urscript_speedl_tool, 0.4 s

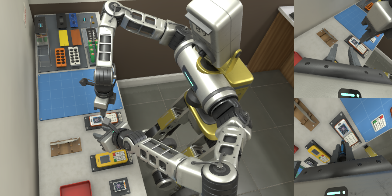R -65 898 618, 0 100 -1, 17 1 99, 16. L -65 867 500, -58 64 50, 66 0 76, 34. Base. Camera 1006, 10 78 61, 99 -12 0

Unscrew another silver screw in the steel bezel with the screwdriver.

speedl(in_tool([0.001, 0.003, 0.000, 0.00, 0.00, -2.16]), a=5) # right
rq_move(254) # right
speedl(in_tool([0.000, 0.000, 0.000, 0.00, 0.00, 0.00]), a=5) # left
rq_move(176) # left
set_base([0.000, 0.000, 0.000])
